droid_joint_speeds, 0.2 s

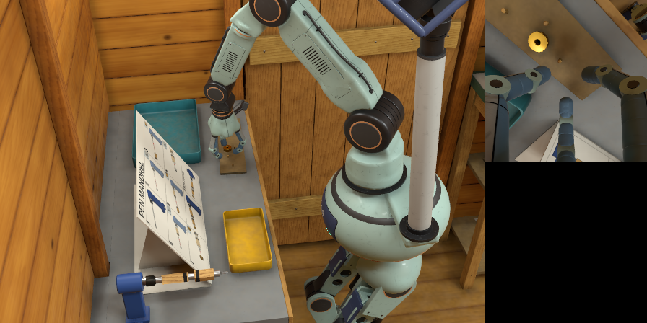R joints 35 33 117 -12 23 -125, 333 -291 59, -4 -14 -99, -19 97 -13, 40, tips 0 -28 147, 24 14 147, -25 14 147. Torso joints 303. Base. Camera 406 1198 1219, -6 -77 -63, -99 10 -3

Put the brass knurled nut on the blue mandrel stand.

[0.55, 0.31, -0.54, 1.18, 0.39, -0.93, 0.71, 0.000, 0.000, 0.000, 0.000, 0.000, 0.000, 0.000, 0.000, 0.000, 0.000, 0.000, 0.000, 0.00]
